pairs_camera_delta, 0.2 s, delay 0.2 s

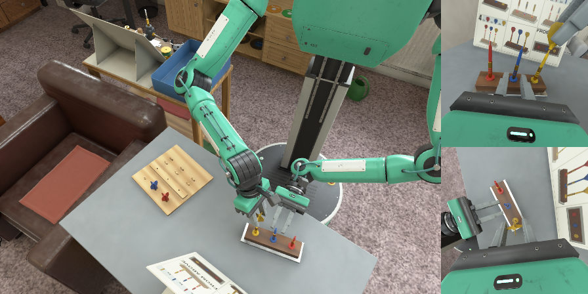R 114 207 915, 26 75 61, -62 61 -50, 33. L 186 257 992, -46 84 -30, -88 -38 29, 26. Base. Camera 1012, 0 -60 -80

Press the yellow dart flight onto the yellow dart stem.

R: position x=+0 y=+4 z=+7 grip=-9 | L: position x=+0 y=+0 z=+0 rotation rx=+0.0 ry=+0.0 rz=+0.0 | base forward=+0 left=+0 turn_left=+0.0
